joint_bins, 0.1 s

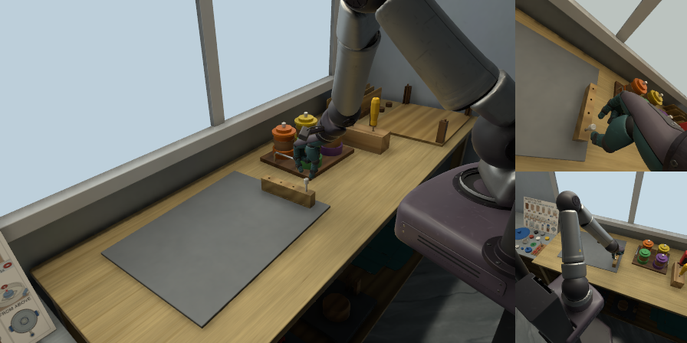R joints -45 45 -42 121 -48 -24 69, 512 79 120, 0 0 -100, 100 8 0, 16, tips 15 25 124, 16 68 125, 7 43 74, -10 40 66, -22 39 59. Torso joints 731. Base. Camera -215 655 645, 76 -43 -49, -52 -85 -5

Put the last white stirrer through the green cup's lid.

127 134 127 127 134 124 126 30 128 132 128 128 125 128 128 128 128 128 128 128 128 128 128 128 128 128 128
